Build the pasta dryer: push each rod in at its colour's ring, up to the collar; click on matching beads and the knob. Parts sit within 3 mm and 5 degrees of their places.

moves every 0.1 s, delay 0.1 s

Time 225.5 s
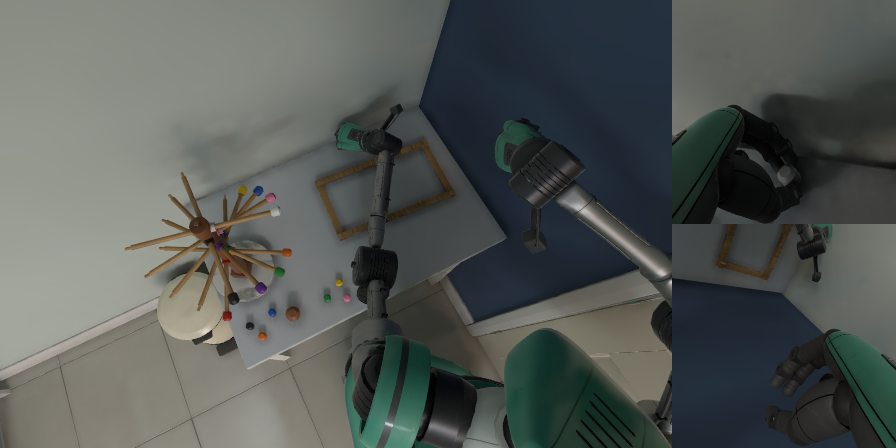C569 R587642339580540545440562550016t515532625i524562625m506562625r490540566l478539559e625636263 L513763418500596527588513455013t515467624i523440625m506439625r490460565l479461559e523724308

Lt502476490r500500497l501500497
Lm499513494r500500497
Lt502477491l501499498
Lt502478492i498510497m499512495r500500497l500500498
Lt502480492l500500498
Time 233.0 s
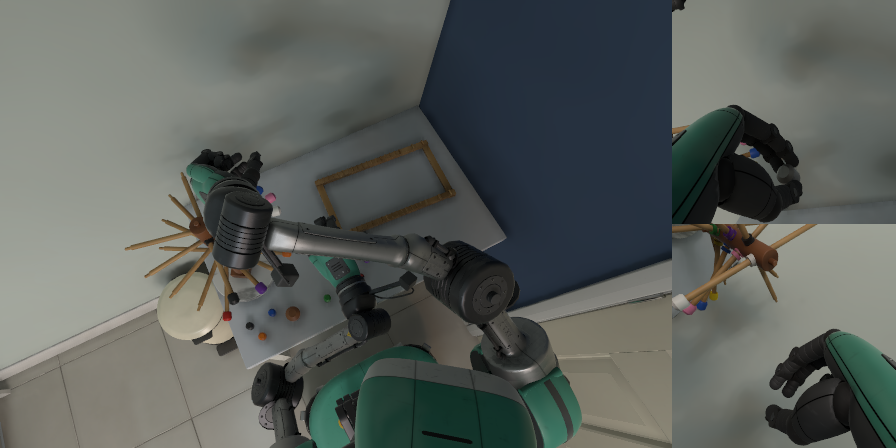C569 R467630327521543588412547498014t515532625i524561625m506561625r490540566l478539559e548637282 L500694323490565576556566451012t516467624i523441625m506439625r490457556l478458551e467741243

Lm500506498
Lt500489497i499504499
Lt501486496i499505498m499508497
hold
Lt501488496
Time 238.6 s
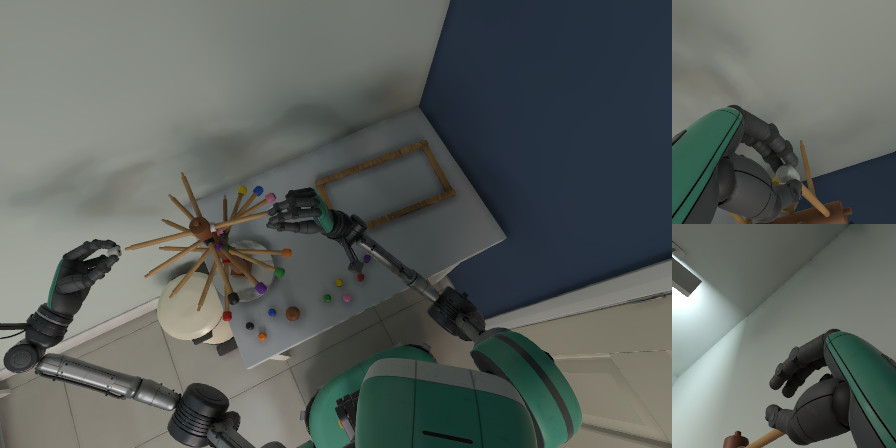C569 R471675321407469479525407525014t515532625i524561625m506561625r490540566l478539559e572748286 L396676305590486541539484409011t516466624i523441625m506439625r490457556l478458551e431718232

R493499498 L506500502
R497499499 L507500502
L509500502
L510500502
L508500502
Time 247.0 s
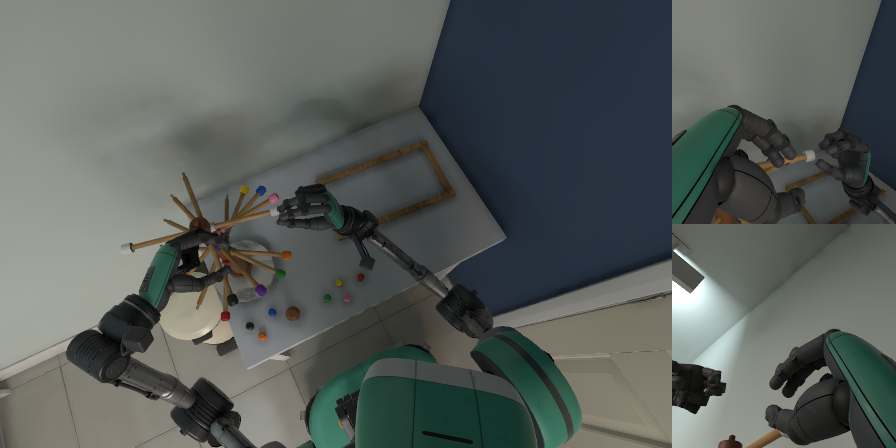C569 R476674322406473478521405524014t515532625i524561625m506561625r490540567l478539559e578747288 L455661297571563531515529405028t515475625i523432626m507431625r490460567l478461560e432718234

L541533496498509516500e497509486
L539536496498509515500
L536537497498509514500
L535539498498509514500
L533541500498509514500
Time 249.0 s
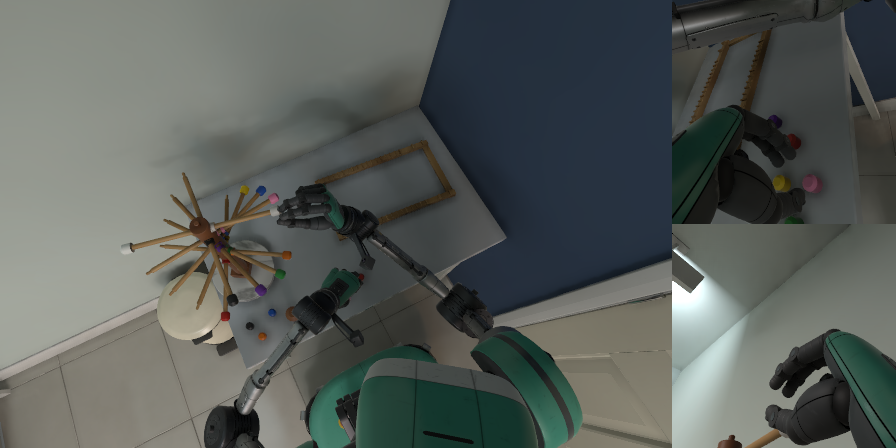C569 R477674322406473479521405524014t515532625i524561625m506561625r490540567l478539559e578747288 L508749297501600500440501420029t515475625i523432626m507431625r490460567l478461560e443740221

hold
hold
L500512500
L501524500501499500500
L501528500
L500523500
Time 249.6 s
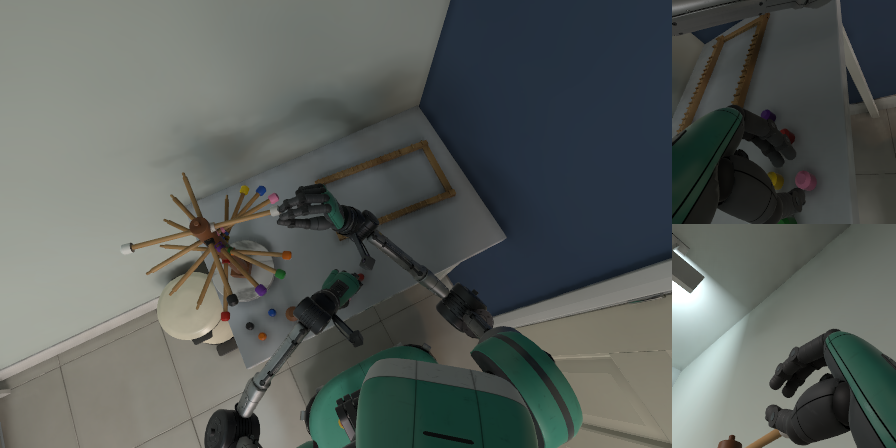C569 R476674322406473479521405524014t515532625i524561625m506561625r490540567l478539559e578747288 L508756297501600500440501420029t515475625i523432626m507431625r490460567l478461560e443741219

L500514500
hold
L500500500
hold
Lt500496500i500505500m500503500
Lt500494500i500507500m500505500
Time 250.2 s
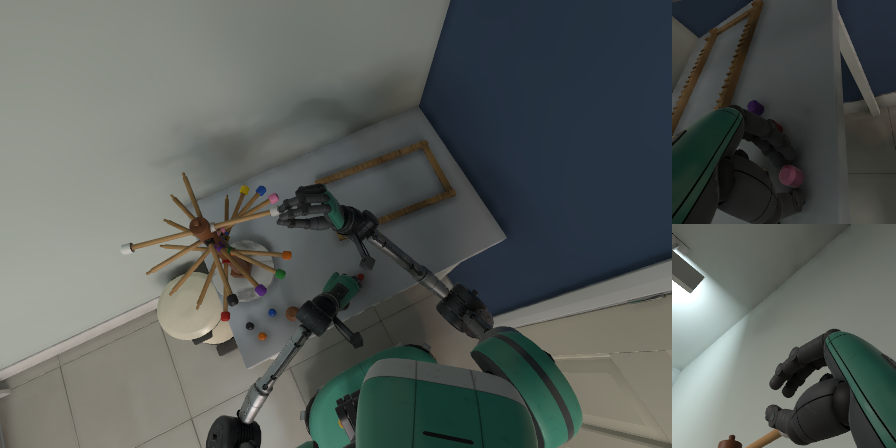C569 R476674322406473479521405524014t515532625i524561625m506561625r490540567l478539559e578747288 L508762298501600500440501420028t515475625i523432626m507432625r490460567l478461560e443743216

Lt500494500i500507499m500505500
Lt500495500m500505500
Lt500496499i500504499m500502499r500500499l500500499
Lt501486495i499508498m499506497r500500497l501500497
Lt502481493i498510497m499508496
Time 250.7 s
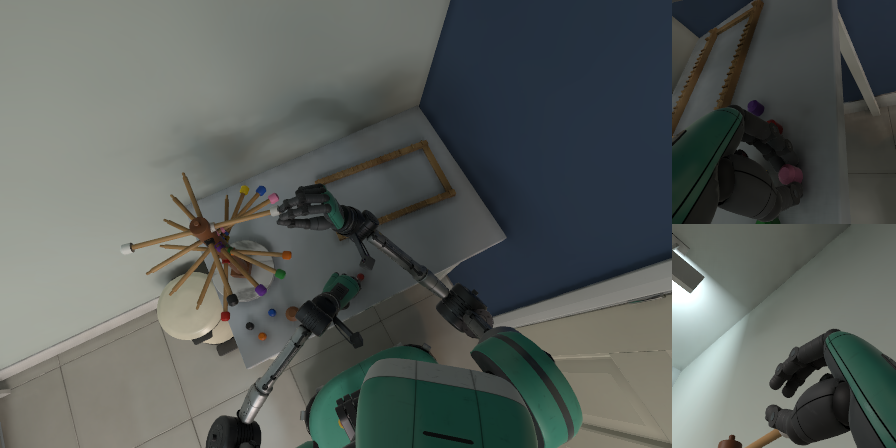C569 R476674322406473479521405524014t515532625i524561625m506561625r490540567l478539559e578747288 L508762298501600500440501420015t515468624i524440625m507438625r490460566l478461560e443743216

Lt502484494m500507497r500500497l501499497
Lt501486495i499509497r500500497l501500497
Lt501487496r500500497l500500498
Lr500500497l500500498
hold
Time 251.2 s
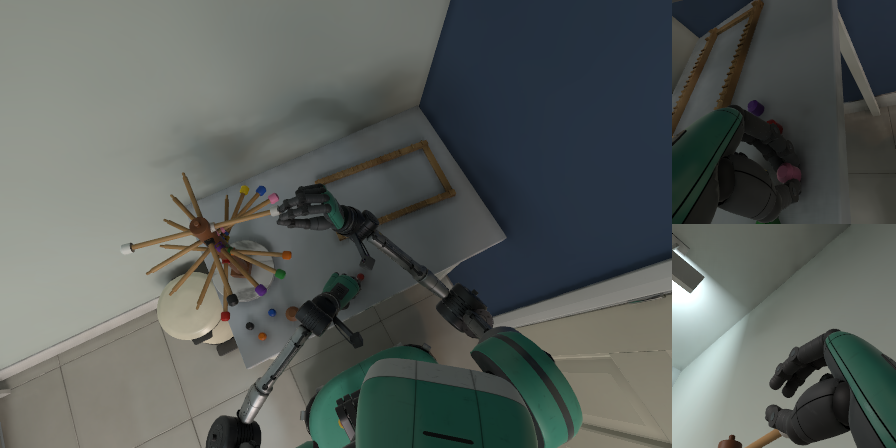C569 R476674322406473479521405524014t515532625i524561625m506561625r490540567l478539559e578747288 L508762298501600500440501420011t515466623i524441625m507438624r490460561l479461555e443743216

Lt501487496i498507498m499507498r500499497l500499498
Lm499506498l500499498
L500499500t501488496r500499498l500499498
L500496500t501489497r499499498l500499498
L500492500m500505498
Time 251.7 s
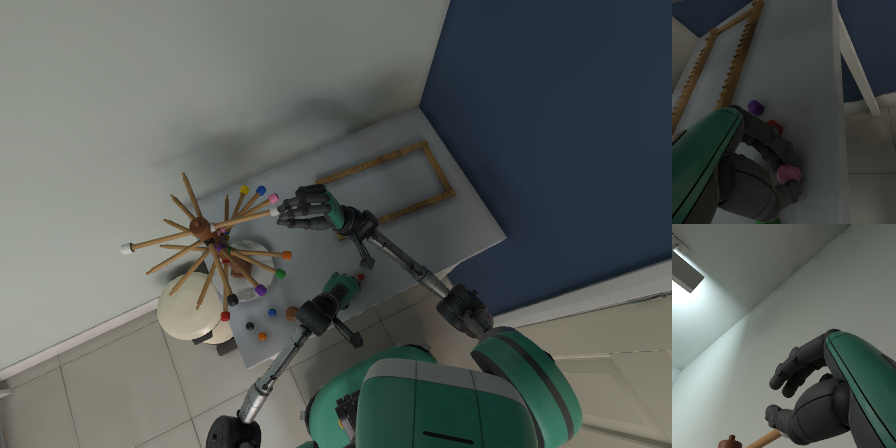C569 R476674322406473479521405524014t515532625i524561625m506561625r490540567l478539559e578747288 L508762298501600500440501420011t515466624i524441625m506438625r490459557l478459552e443743216

L500484500t501490497i499506498r500499499
L500478499r500498499
L500484499t501491497m500504499
Lt501492498i499505498
L501499500
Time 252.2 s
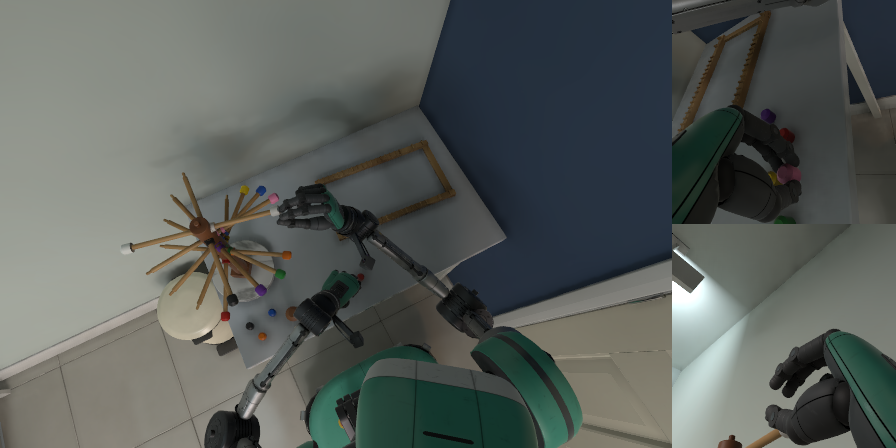C569 R476674322406473479521405524014t515532625i524561625m506561625r490540567l478539559e578747288 L507755297501600501440501420012t515466624i524442625m506438625r490457556l478458551e443741219

Lm500503499
R502500501499499500500 L498498499500500499500t501492498i499504499
R512503508491495500500 L483488491501500496500
R521508516483490500500 L468477483501500494500t501493498e481493472
R514515524481485498500 L459472480502499493500
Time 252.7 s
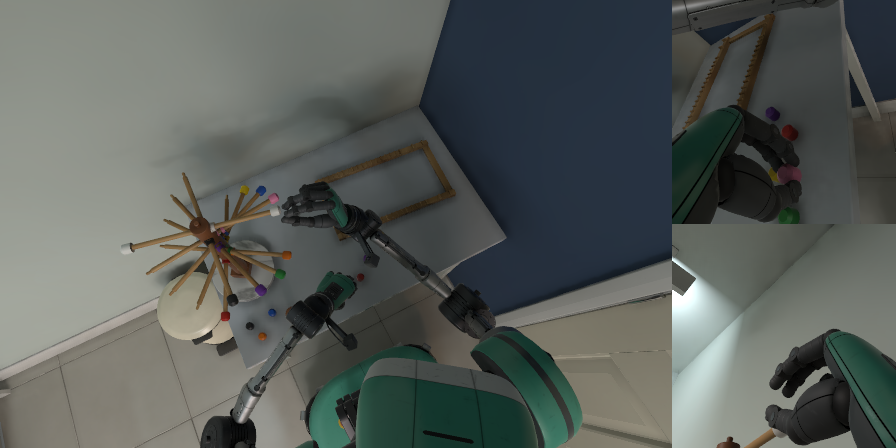C569 R478674324407472477521407530014t515532625i524561625m506561625r490540567l478539559e579748288 L505753296504600501440503420012t515467624i524441625m506438625r490457556l478458551e441740216

R498519529483483497500 L459471480502499492500
R477518525488484494500 L458471480502499491500
R463514516493487491500 L458471480502499491500
R465507503497492493500 L458470480503499490500t501494498
R475502493499497496500 L458470480503498490500e494486463
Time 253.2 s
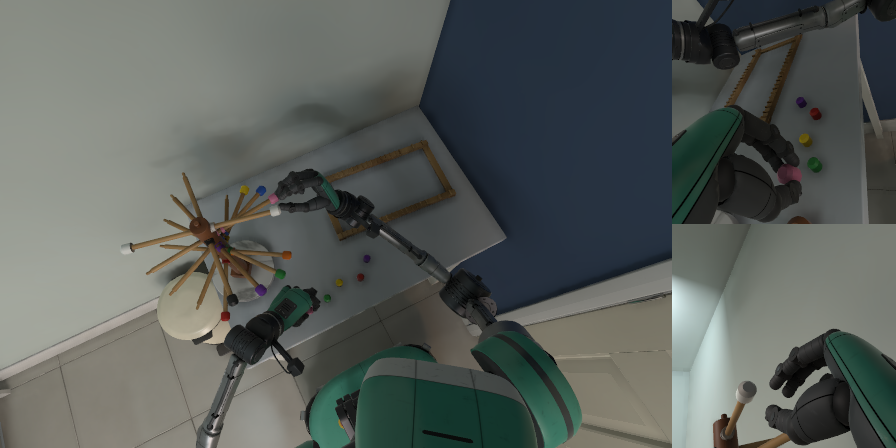C569 R472683335413472459499418557014t515532625i524561625m506561625r490540567l478539559e579742296 L482736285520598506444517419012t515467624i524441625m506438625r490457556l478458551e430732196

R484499489 L458470480503498490500e499492467
R489498492 L458470481503498489500t501491498i498506498e503497473
R494500496 L457471483504497488500t501489497m500504498e506502480
L457471483504497488500m500505498e508506487
L457471483505497488500e507507494
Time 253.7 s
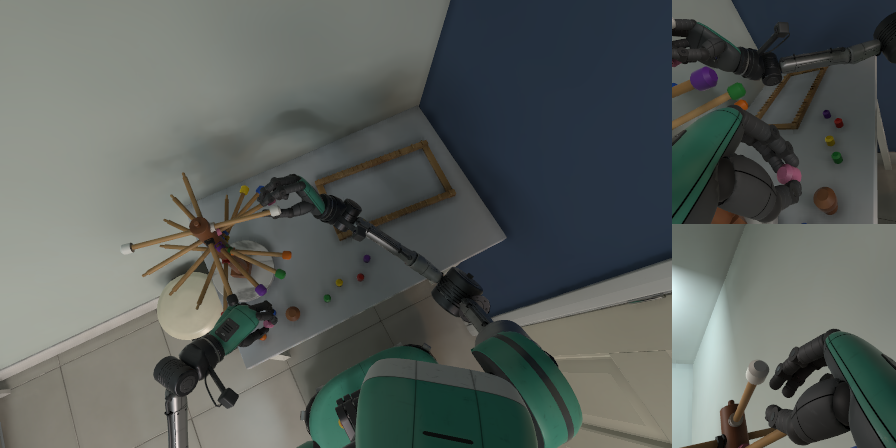C569 R465683332413474458497418557014t515532625i524561625m506561625r490540567l478539559e574740297 L462722276536592514451531418012t515467624i523442625m506439625r490457556l478458551e430729180

L457470484505497487500t501490497m500504498
L456471486506496486500
L455471488506495485500
L454472490507495484500
L454472492508495483500
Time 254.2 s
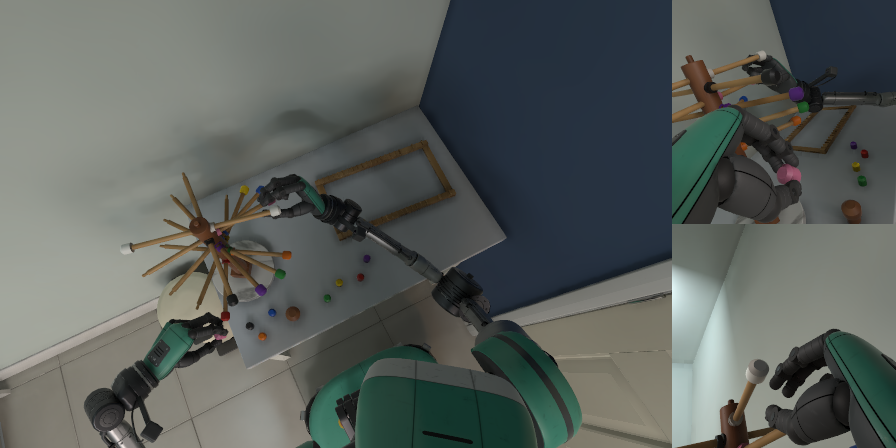C569 R465683332413474458497418557014t515532625i524561625m506561625r490540567l478539559e574740297 L438704269558577528469552420012t515467624i523442625m506439624r490457556l478458551e432732179

L454473496509495481500i499507497
L454475500510494480500
L455479506510493479500t501489497
L457482513511493479500t502488496i499507497m500505498
L460487521511493478500t502486495i499508497
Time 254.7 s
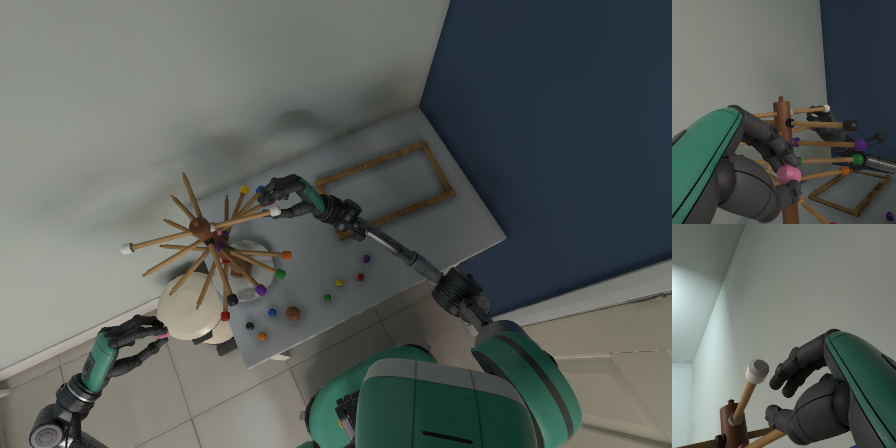C569 R465683332413474458497418557014t515532625i524561625m506561625r490540567l478539559e574740297 L414690269576546546500571429011t515467624i523442625m506439624r490457556l478458551e430732187

L464493528511493478500
L469499536511494478500t502486495i498509497m500506498e504506532
L476503542510494480500t502485495m500507498e506506534
L491504536507496486500i498510497e509508526
L505503526503497493500m500507497
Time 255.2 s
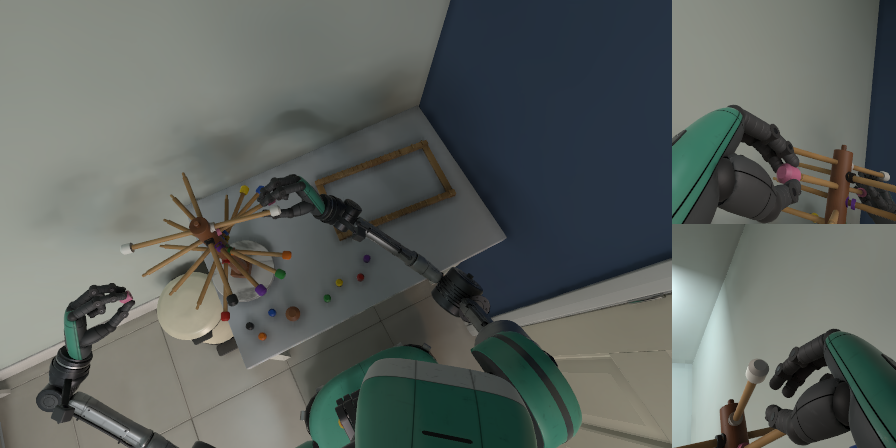C569 R465683332413474458497418557014t515532625i524561625m506561625r490540567l478539559e574740297 L398687287581506559534577445011t515466623i524442625m506439625r490457556l478458551e431734203

R500499499 L508502513501498497500t502486495i498509496
Lt502488497i498508497m500506498
L501500501t501489497i498507497m500505498
Lm500504498
hold
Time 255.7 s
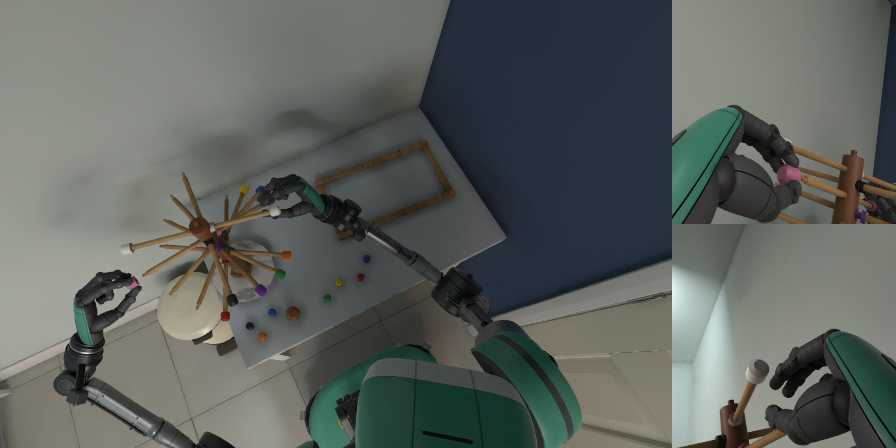C569 R465683332413474458497418557014t515532625i524561625m506561625r490540567l478539559e574740297 L401687292580501560538576447011t515467624i523443625m506439625r490457556l478458551e434736207

Rr500501499 Lt502490497i499506498m500503499
L503499500500500501500
R500501500499500501500 L506498503499500502500
L508497505498500502500t501492498i499505498
L508498505t501494498i499504498m501502499
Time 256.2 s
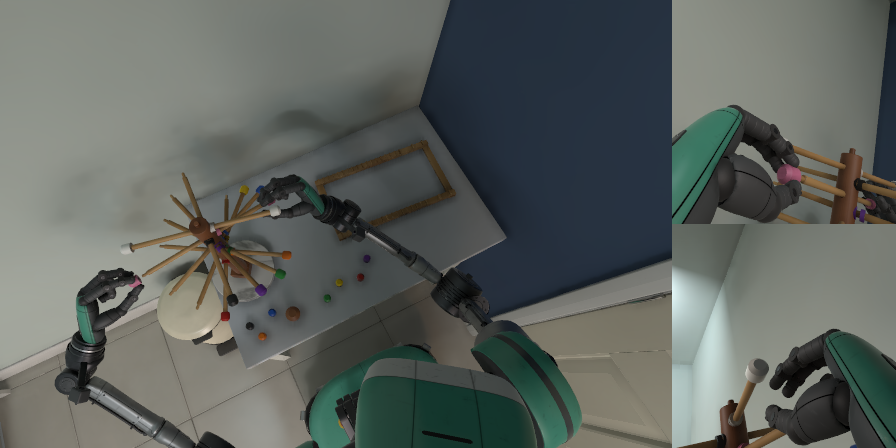C569 R465683332413473458498418558014t515532625i524561625m506561625r490541566l478539559e574740296 L402687293580503560537576447011t515467624i524442625m506439625r490457556l478458551e434736207

R500499500 L508499505500500501500
L508500505
L506500504t501490498i499506499m500504499
R500500500 Lt502487496i498507498m499505498
Rr500499501
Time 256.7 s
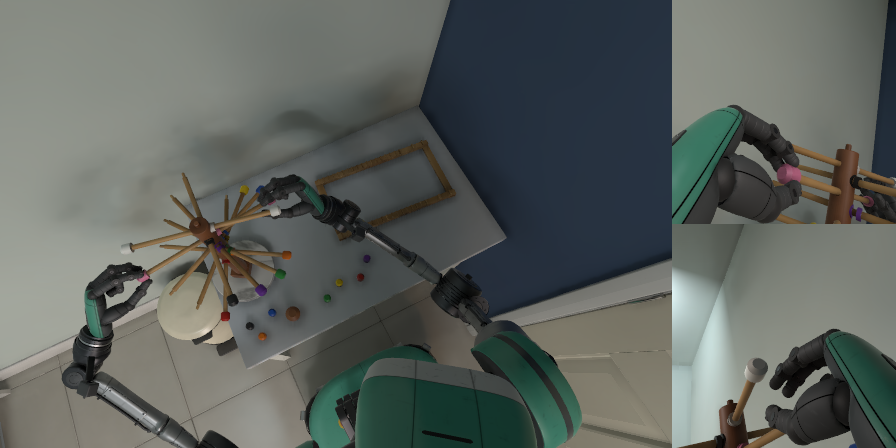C569 R465683332413473459498418558014t515532625i524561625m506561625r490541565l478539559e573740296 L406687295580505560536576446012t515467624i524442625m507438625r490457556l478458551e435737207

hold
Lt502490497
Lt501491498
Lt501495499i500503499m500502499
Lt500499500i500499500m500499500
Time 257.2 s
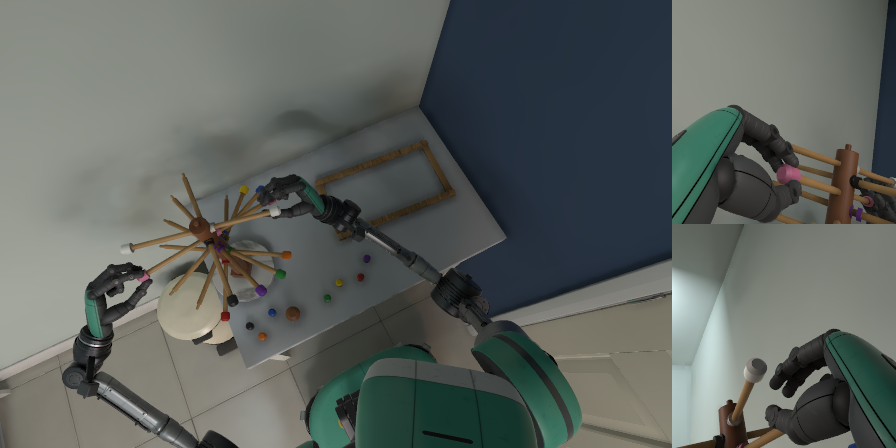C569 R465683332413473459498418558014t515532625i524561625m506561625r490540566l478539559e573740296 L406687295580505560536576446012t515467624i523442625m506439624r490457556l478458551e435737207

Lt500500499
Lt500501500i500498500m500498500
Lt500502500i500498500m500498500
Lt500503500i500497500m500497500
Lt500509500i500490500m500492500r500502504l500500502
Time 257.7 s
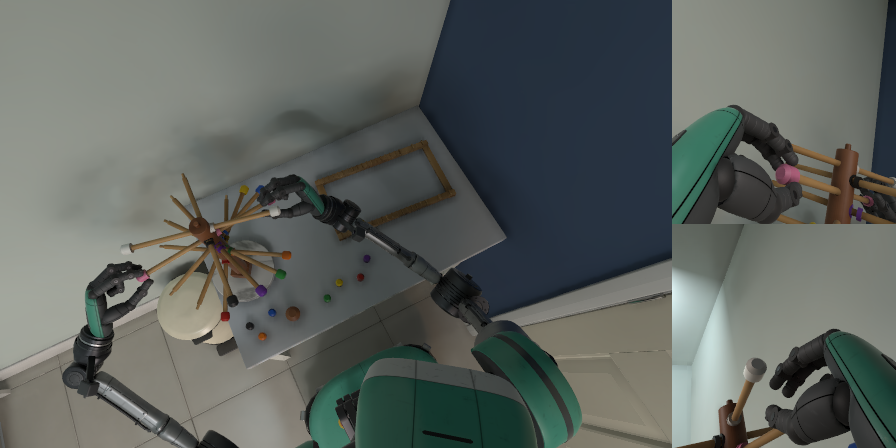C569 R465683332413473459498418558014t515532625i524561625m506561625r490540566l478539559e573740296 L406687295580505560536576446017t515469624i523439625m506436624r490457556l478458551e435737207

Li500490500r500501503l500501503
Lt500506500i500492500r500502507l501502506
Rr500501500 Lt500503500m500498500r500500504
Lm500499500r500500504l500500503
Lm500499501r500500502l500500502
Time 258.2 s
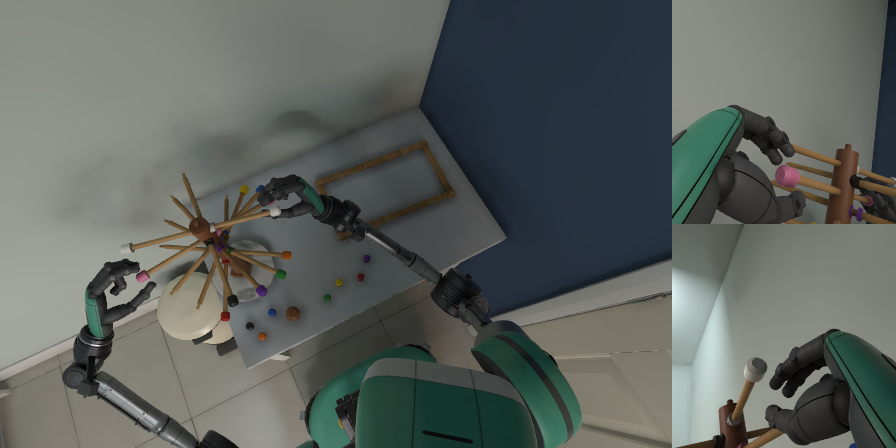C569 R465683332413473458498418558014t515532625i524561625m506561625r490540566l478539559e573740296 L406687295580505560536576446035t515478624i523428625m506428624r490459563l479461557e435737207

R500498500501500499500 L502498500501499498500r500500502
R501496501502500498500 L506496500504497494500
R502495501502500498500 L509495500506495491500r500501501l500500501
L510494500507494490500r500501501
L510494500508494490500
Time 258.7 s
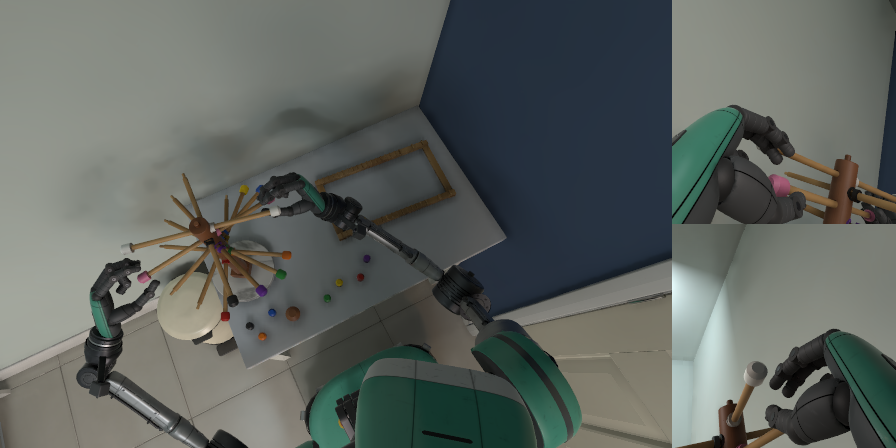C569 R465682332413476458496417556014t515532625i524561625m506561625r490541566l478539559e574739298 L408685295576494564546575453036t514478624i523428625m506427625r490459565l478461559e439741207

L510494500508494490500r500500501
R499500499 L509495501506496492500
R497500497 L508497503
R494500496 L507499504
R492500496r500499501 L509501505
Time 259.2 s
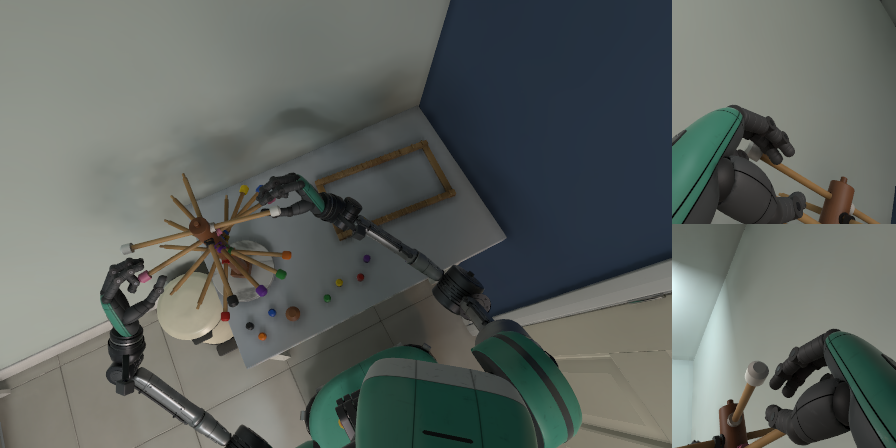C569 R465682332412476458496417556014t515532625i524561625m506561625r490541565l478539559e574739298 L412682296570478568558573464036t514478624i523428625m506427625r490459565l478460559e449749208

R490500495 L511502506
R488501493r500499502 L513502508500501499500
R488502491500499500500r500499504 L513502509r500501503
R489502491 Le503502500
R491502492r500497507 L510503507r500501505
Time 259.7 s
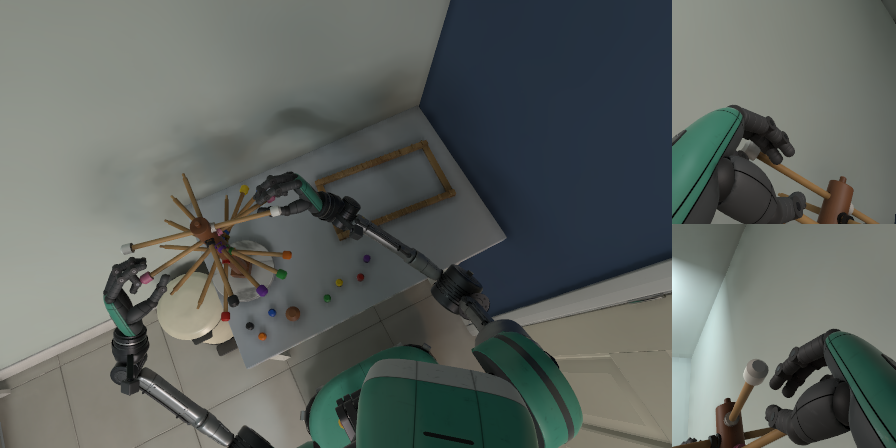C569 R464682332411477459496417555014t515532625i524561625m506561625r490542561l478539559e573738298 L413681296568478570559573465036t514478624i523428625m506427625r490458561l478460559e450750208

R494502493 L506503504r500502506
R497502495r500497508 L503502502r500502506
R498502496 L501501501r500502506
R498501497r500499506 L501501501r500502506
R498500497 L501501501r500502506
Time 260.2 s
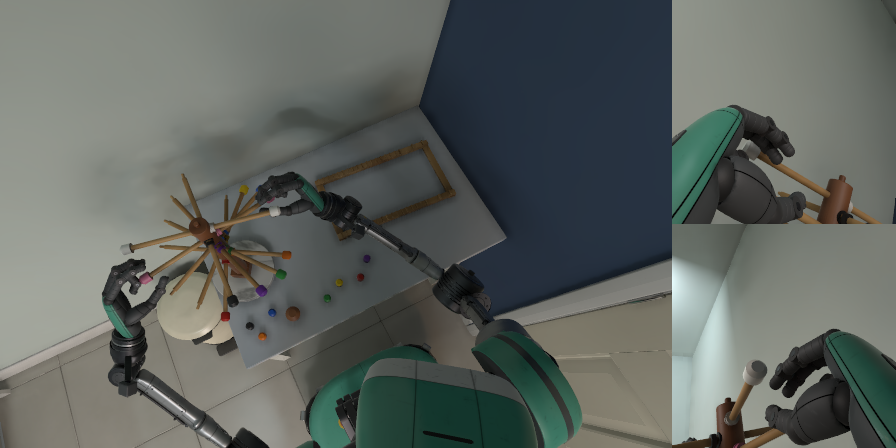C569 R464682332412478459496417555014t515532625i524561625m506561625r490539566l478539559e574738298 L412682295569479569559573464036t514478624i523428625m506427625r490459565l478460559e449749207

L501500501r500502506
R498499497
R499499498 L502499501500501500500
Rr500500502 Lr500501503
R501500500 L499500499
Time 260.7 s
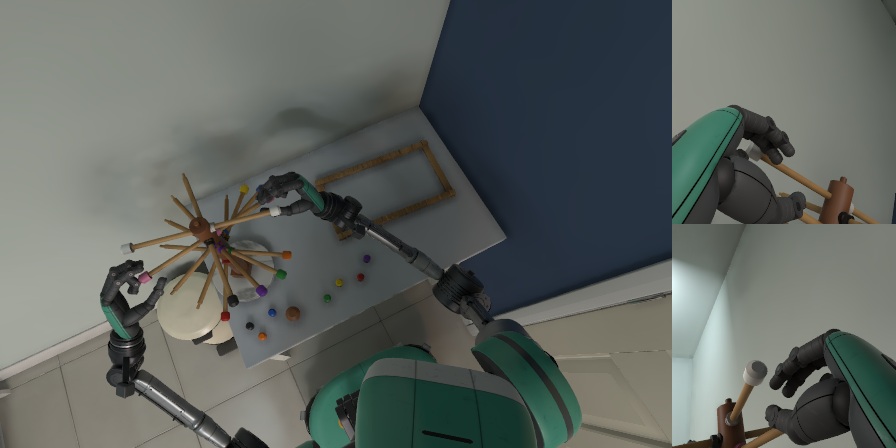C569 R465682332412477458496417555014t515532625i524561625m506561625r490539568l478539559e574739298 L412682295569478569559572464036t514478624i523428625m506427625r490462569l478460559e449749207

R505500502 L494500495
R511499507 L486499490
R519499512r500501498 L477499484r500498496
R518500512r500501497 L478500485r500497495
R509500506 L489500491r500498497
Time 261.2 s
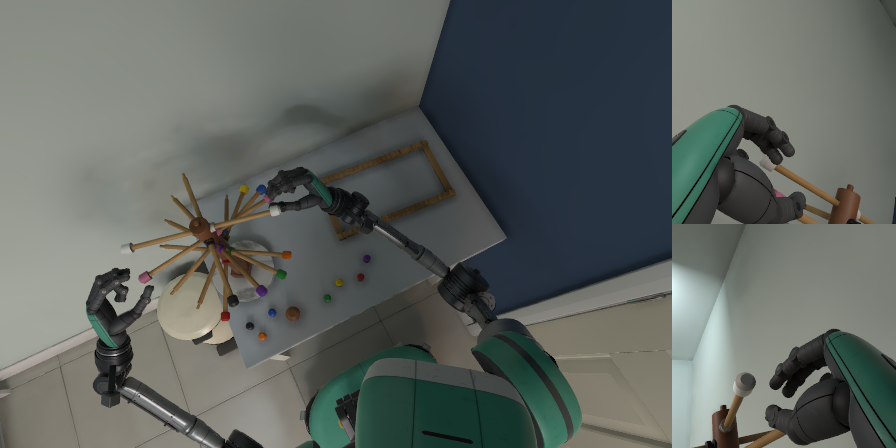C569 R470682336412476458496417556014t515532625i524561625m506561625r490540568l478539559e577738299 L405682290570478568559572463036t514478624i523428625m506427625r490461568l478460559e446747206

Lr500499499
hold
hold
L513501491498502510500t501496501i500504501m500504500
L527502482496505520500t501490498i500504499m500505498r500500499l501500500
L533502477494506524500t500499500i500501500m500502500e490494474
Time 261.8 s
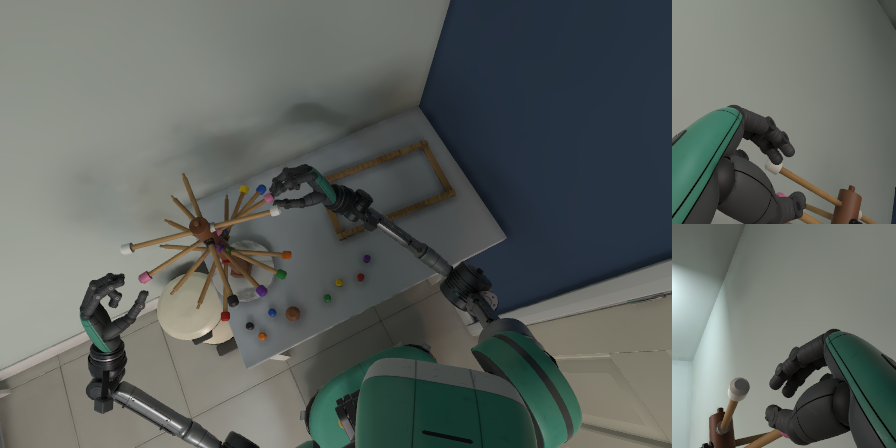C569 R471682337412476458496417556014t515532625i524561625m506561625r490540567l478539559e579738300 L405682288571482568555575462034t515478624i523429625m506428625r490460566l478460559e445746204

L534503478494506524500t500494499i500504499m500503499e490492474
L534506482493507524500t501483495i499510498m500509497r500500497l500500498
L534509485492508523500t500498500i500501500m500501500r499500500l500501500
L534512488492508523500t500507502i501496501m500497502r500500501
L534514490492508523500
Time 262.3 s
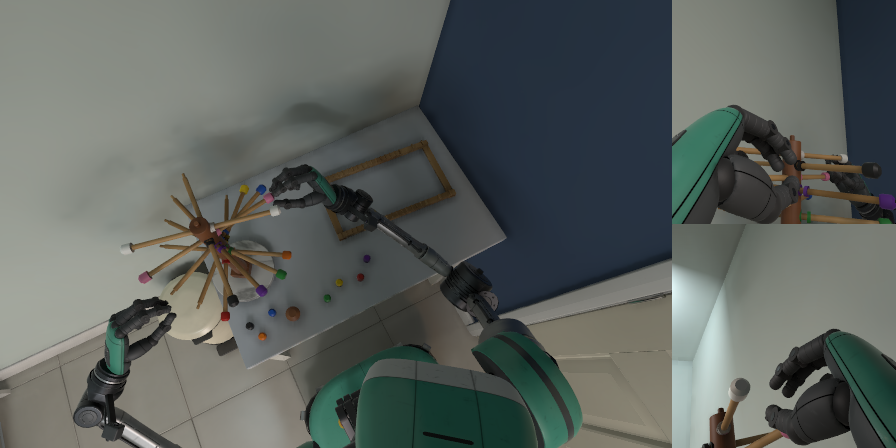C569 R471682337412476458496417556014t515532625i524561625m506561625r490540567l478539559e579738300 L423687277578522559514585449011t516463621i523438624m506437623r490460564l479461558e440743192

L534516494492508523500l500500501
L534520497491508522500
L533524501491508522500t500501500
L532527505491508522500
L531531508492507523500
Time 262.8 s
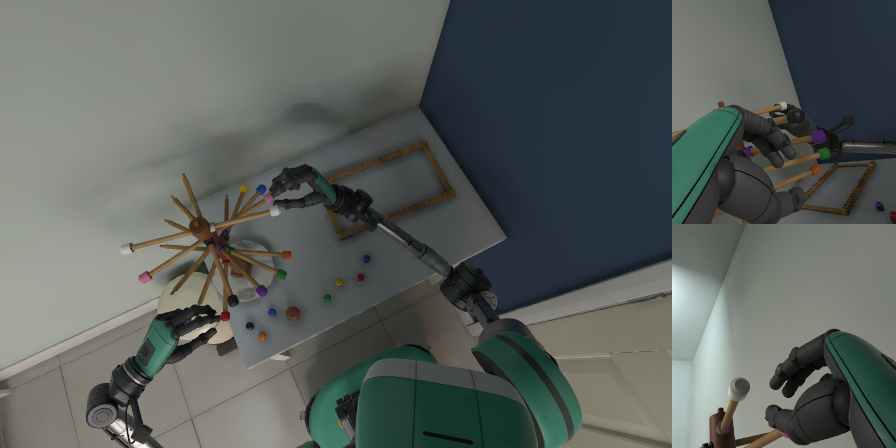C569 R471682337412476458496417556014t515532625i524561625m506561625r490540567l478539559e579738300 L441698274567561542473573438027t515474625i524432625m506432626r490460566l479461560e436738186

L529535511492506523500
L527539513492505523500e489487496
L524542514493503524500
L521543514494500524500
L518543514495498524500
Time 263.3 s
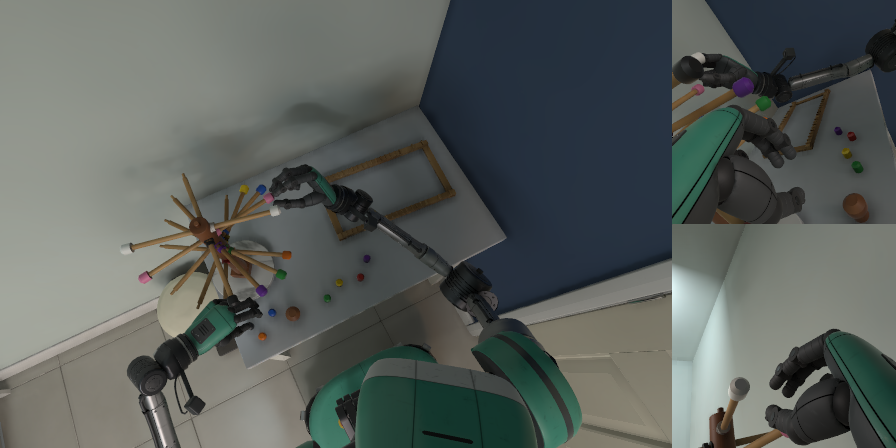C569 R471682337412476458496417556014t515532625i524561625m506561625r490540567l478539559e579738300 L454719279538589525440544433028t515474624i524432625m506432626r490460566l478461560e431732184

L516542512496495524500
L513540509497493524500
L510537507498491523500
L507534505499490521500
L503529504500492515500
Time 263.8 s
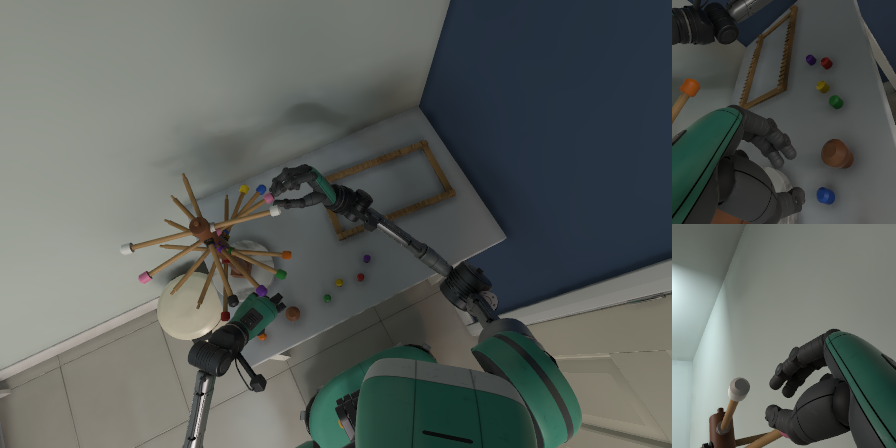C569 R471682337412476458496417556014t515532625i524561625m506561625r490540567l478539559e579738300 L461741284495598518435510425028t515474624i524432625m506432626r490460566l478461560e428728184

L500524504500496508500
L499514502
hold
hold
hold
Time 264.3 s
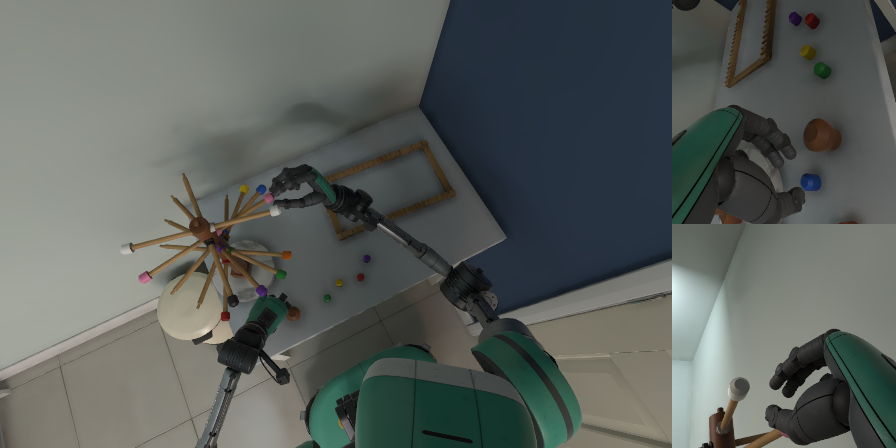C569 R471682337412476458496417556014t515532625i524561625m506561625r490540567l478539559e579738300 L460752286479596516440500420028t515474624i524432625m506432626r490460566l479461560e429729184

L497512503
L495523506501499500500
L494527506
L495523504
L497513502
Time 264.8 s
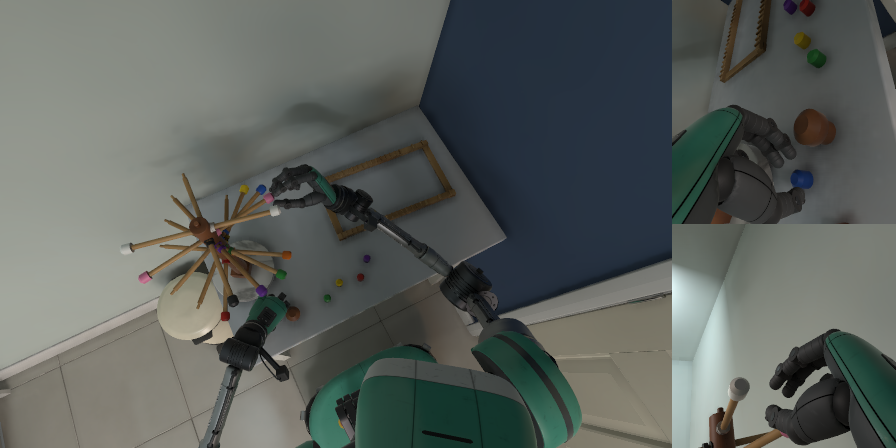C569 R471682337412476458496417556014t515532625i524561625m506561625r490540567l478539559e579738300 L459759287479596517441501420028t515474624i524432625m506432626r490460566l479461560e431731183

hold
hold
Lt500497500i500502500m500503500
Lt500495500i500504500m500506500
Lt500495500i500505500
Lt500495500i500505500m500505500
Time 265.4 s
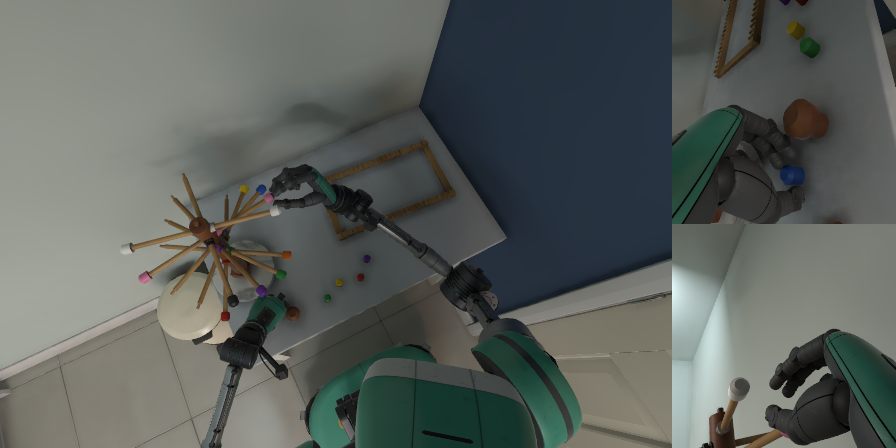C569 R471682337412476458496417556014t515532625i524561625m506561625r490540567l478539559e579738300 L458763288479596517441501420023t515472624i524433625m506435626r490460566l479461560e431732182

Lt500499500i500502500m500501500
Lt501490497i499505499m500506498r500500499l500500499
Lt502480493i498509497m500511495r500500497l501500497
Lt501488496i499505498m500507497
Lt500488496i499506498r500500497l501499497
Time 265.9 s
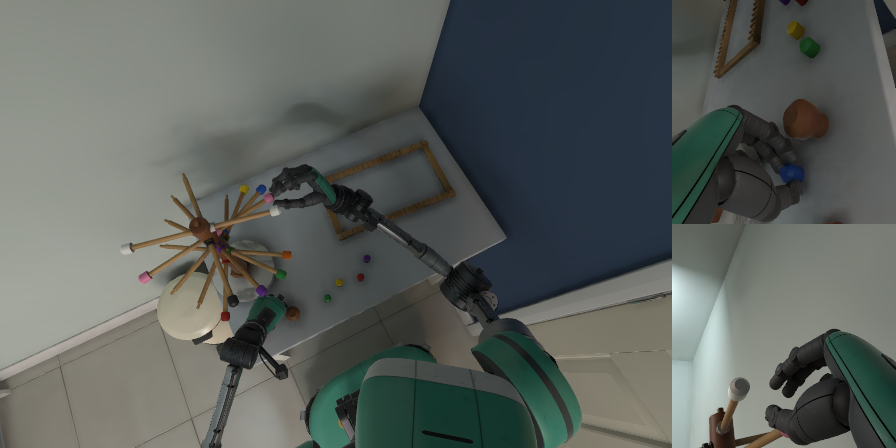C569 R471682337412476458496417556014t515532625i524561625m506561625r490540567l478539559e579738300 L458763288479596517440501420012t516466624i524438625m506440625r490460565l479461558e431732182

Lt500486496i499507498m500507497r500500497l501499497
Lt501485495r500500497
Lr500500497l500500498
Lt501486495r500500497l500500498
Lt501487496i499506498l500500498
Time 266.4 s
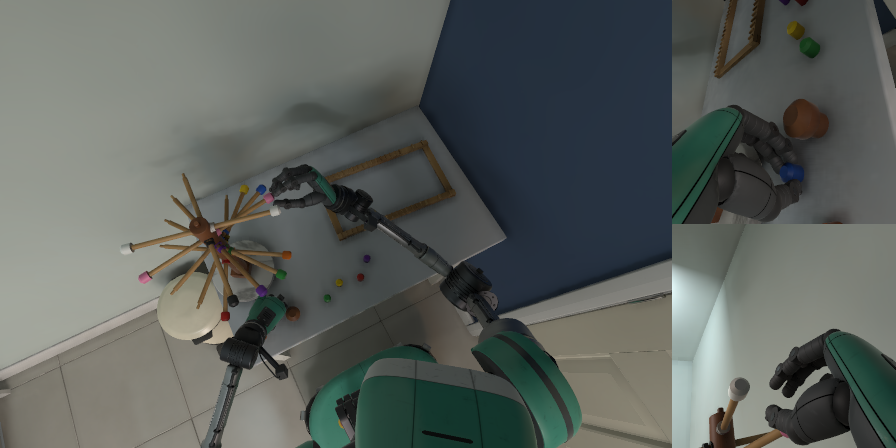C569 R471682337412476458496417556014t515532625i524561625m506561625r490540567l478539559e579738300 L458763288479596517441501420012t516466624i524438625m506440625r490460560l479460554e431732182

hold
Lt500488496r499499498l500499499
L500499500m499506497
L500496500r500499499l500499499
L501492500r500498499l500499499
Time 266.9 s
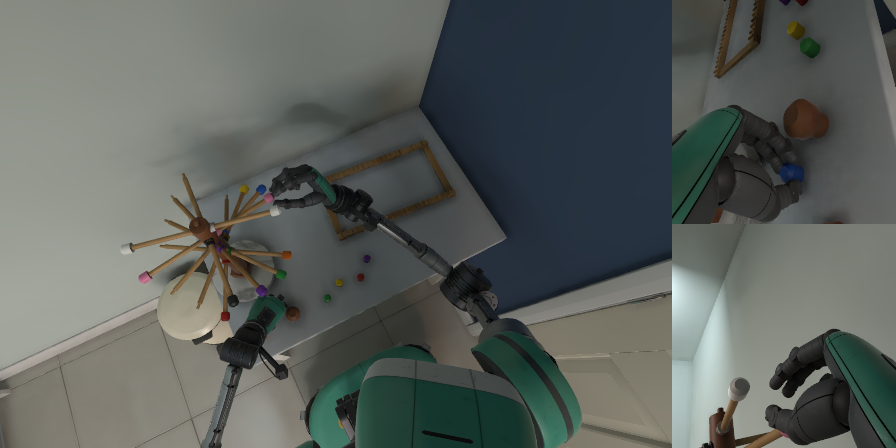C569 R471682337412476458496417556014t515532625i524561625m506561625r490540567l478539559e579738300 L458762288479596517440501420012t515466624i524439625m506440625r490459557l479459552e431732182

L501484500t501487496m500507497
L500479499t501486495i499507498
L499484499t501484495i499508498m500508497
L500493500
Li498508497m500509497
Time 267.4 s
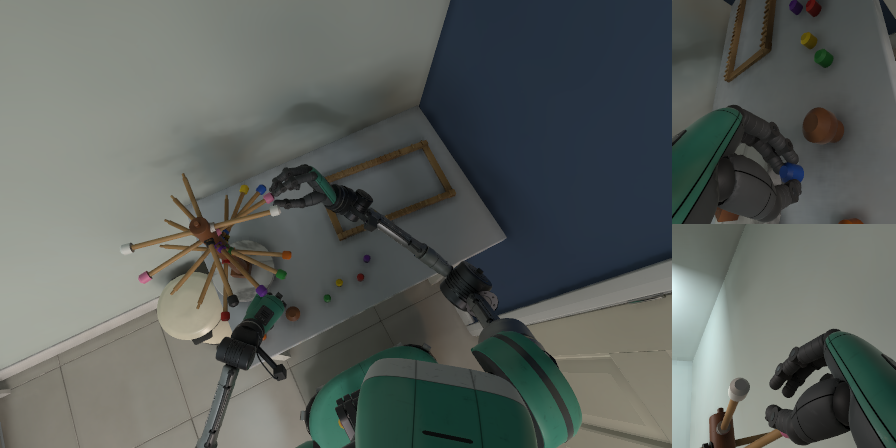C569 R471682337412476458496417556014t515532625i524561625m506561625r490540567l478539559e579738300 L458755288479596517440501420012t515466624i524439625m506440625r490458556l478458551e430730184

hold
R501497502499500499500 L501497500500501498500t501488496i498506498m500507497
R501483514496500495500 L507479499501505493500t501489496i499505498m500506497
R502470527492499491500 L513459498503509487500t501490497m500506498e497497506
R500473534487497488500 L512449496506509482500e499499501
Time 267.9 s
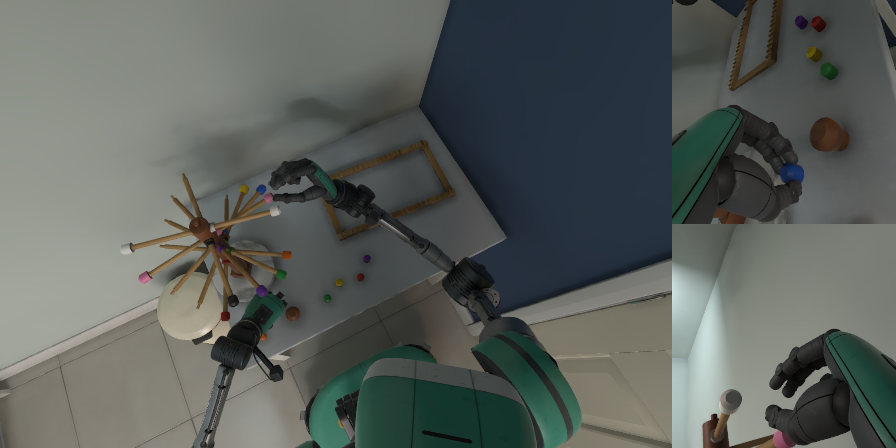C569 R471678341412478459492420559014t515532625i524561625m506561625r490540566l478539559e580736302 L460749288486597519437506423012t515467624i523439625m506440625r490458556l478458551e429730185

R497487535483494487500 L506449493508506478500t501486495i499507498m499507497e503502493
R492509528482490487500 L498452490510501476500t501485495m499508496e509507486
R488528518482488487500 L491457489511498476500
R483539506483486487500 L484463488512496477500t501485495i499508498
R480539497485486488500 L479467488513494477500
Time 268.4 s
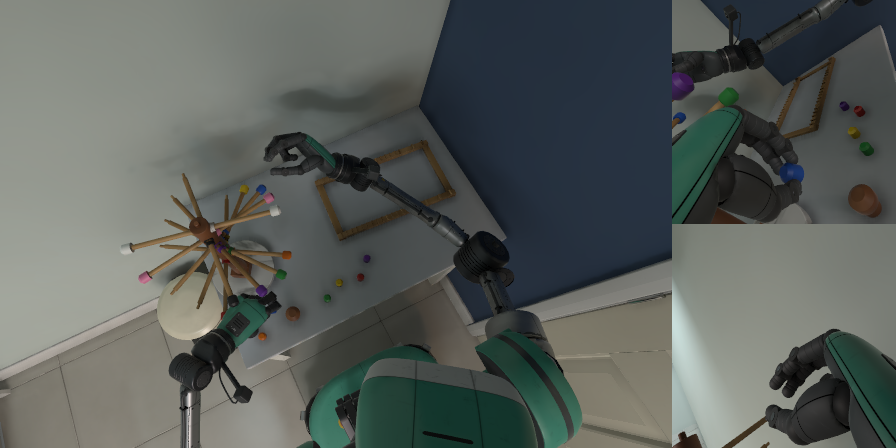C569 R468681354415484450465445576014t515532625i524561625m506561625r490540566l478539559e584720313 L462724284525590536443544430012t515466624i524439625m506440625r490458556l478458551e432732181

R477531489486487488500 L473471488513492477500
R476520483488489488500 L470474489514492478500m500507497
R481508482493494492500 L466477489514491480500t501486496i498507498
R487502485 L463480489515490480500t501487496m500506498
R491499487 L460482491516489481500i499506498
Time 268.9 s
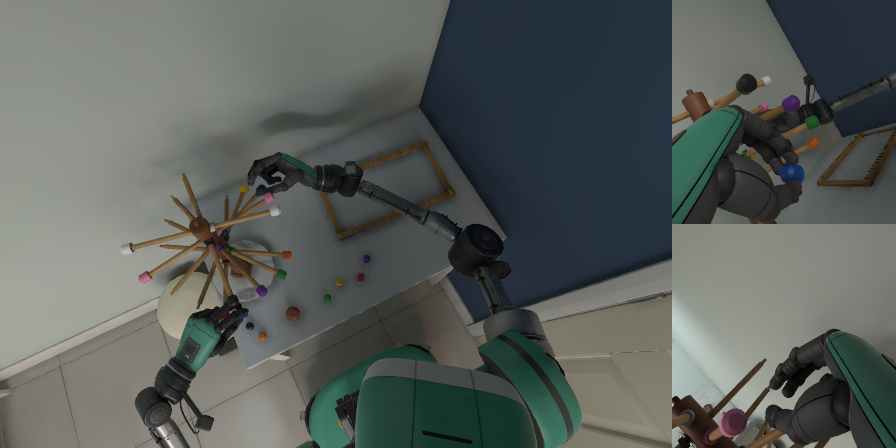C569 R457692347423487438444469577014t515532625i524561625m506561625r490540566l478539559e579713315 L447708279548563561476577440012t515466624i524439625m506440625r490458556l478458551e446744177

R493499489 L457484492516489482500t501488497
R496499494 L453487494516489483500t500490497i499505498m500505498
R499499498 L450489496517488483500t500491497
L448492498517488484500t500492497i499504498m500504498
L451494501516489486500t500492498i500504499
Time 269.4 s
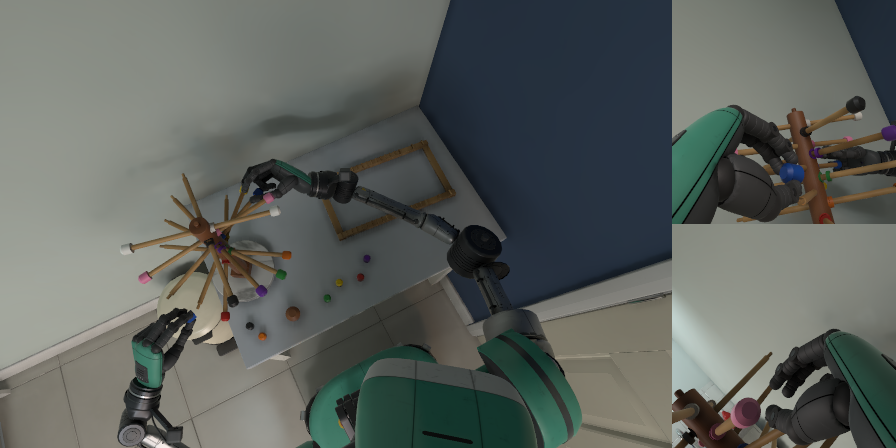C569 R455692344422487438444469577014t515532625i524561625m506561625r490540566l478539559e578714315 L423700276548524584514593466013t515467624i523439625m506440625r490458556l478458551e457753185

L468496508511491491500t501489497i499505499m500505498
L486498513506494495500t501483495i499508498m500508497
L498499510503497498500
L501500504t501485495
L501500501500500500500t501488496i499506498m500507497
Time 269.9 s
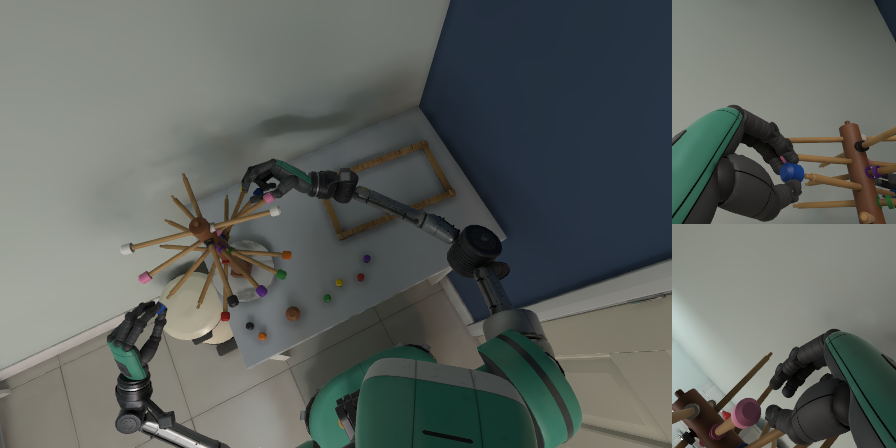C569 R455692344422487438444469577014t515532625i524561625m506561625r490540566l478539559e578714315 L411698280540505592529594482012t515466624i524439625m506440625r490458556l478458551e460756196

L500500500t501491497i499505498m500506498
Lt500493498i499504499m500504498
R499500499 L502499503500499500500
R499500499500499500500 L505499506499498501500
L506500507t501492498
